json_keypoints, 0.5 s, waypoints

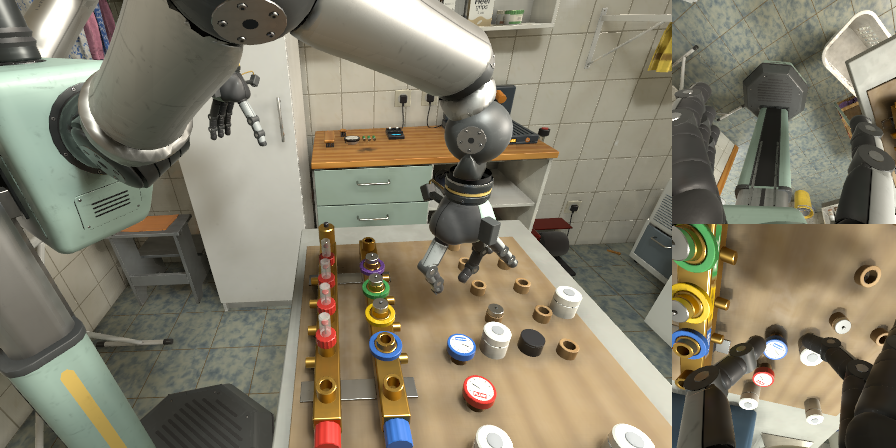R 287 -633 120, 0 0 -100, 86 -51 0, 34, tips 0 -27 145, 23 101 131, 0 25 146, -23 102 129. L 409 -48 238, 0 0 -100, 0 -100 0, 126, tips 0 76 145, 23 -74 147, 0 -74 147, -23 -74 147. Base. Camera -152 -726 482, 70 49 -52, 56 -83 -4
{"right": {"points": [287.2, -633.1, 240.2, 263.9, -618.8, 120.3, 310.5, -646.5, 120.2], "thumb": [0.0, -26.9, 145.0], "index": [23.0, 100.6, 131.0], "middle": [0.0, 25.0, 146.5], "ring": [-23.0, 102.5, 129.3]}, "left": {"points": [409.4, -48.4, 358.3, 409.2, -121.1, 238.0, 409.2, 25.0, 238.5], "thumb": [0.0, 75.7, 144.9], "index": [23.0, -74.1, 146.5], "middle": [0.0, -74.1, 146.5], "ring": [-23.0, -74.1, 146.5]}, "base": [0.0, 0.0, 0.000]}

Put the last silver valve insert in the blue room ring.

{"right": {"points": [349.7, -700.3, 190.9, 324.7, -691.1, 70.8, 375.8, -710.2, 71.1], "thumb": [0.0, -27.5, 144.9], "index": [23.0, 103.7, 127.9], "middle": [0.0, 25.4, 146.4], "ring": [-23.0, 101.5, 130.2]}, "left": {"points": [408.4, -47.2, 358.8, 408.2, -119.9, 238.6, 408.2, 26.2, 239.0]}}
